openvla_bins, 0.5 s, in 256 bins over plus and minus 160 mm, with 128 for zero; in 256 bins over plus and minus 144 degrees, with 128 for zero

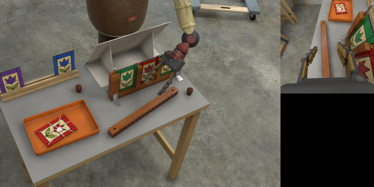R 68 -35 1649, -58 78 24, -64 -62 46, 76. Base. Camera 1354, 9 -65 -75

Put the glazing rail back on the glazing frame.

124 161 142 128 127 127 148 128 128 128
